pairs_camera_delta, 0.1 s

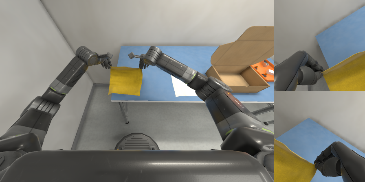R 31 -171 655, -15 46 88, -1 -89 46, 0, tips 15 46 123, 21 54 126, 4 49 126, -12 47 122, -27 49 109. L -195 -172 654, 15 45 88, 0 89 -46, 0, tips 15 -49 122, 23 -52 126, 5 -46 124, -13 -47 121, -27 -49 109. Base. Head 0 54. Camera 1372, 0 -55 -84

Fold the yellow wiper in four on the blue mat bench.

R: position x=+9 y=-11 z=+13 rotation rx=+1.4 ry=+0.7 rz=+0.1 thumb thumb_x=+5 thumb_y=+38 thumb_z=-24 index index_x=-2 index_y=-27 index_z=-13 middle middle_x=+1 middle_y=-14 middle_z=-9 little little_x=+0 little_y=+0 little_z=+0 | L: position x=+9 y=-4 z=+9 rotation rx=+1.4 ry=-0.4 rz=+0.3 thumb thumb_x=+6 thumb_y=-35 thumb_z=-23 index index_x=-5 index_y=+26 index_z=-13 middle middle_x=+0 middle_y=+10 middle_z=-6 ring ring_x=+0 ring_y=+0 ring_z=+0 little little_x=+0 little_y=+0 little_z=+0 | base forward=+0 left=+0 turn_left=+0.0 | head pan=+0.0 tilt=-0.1
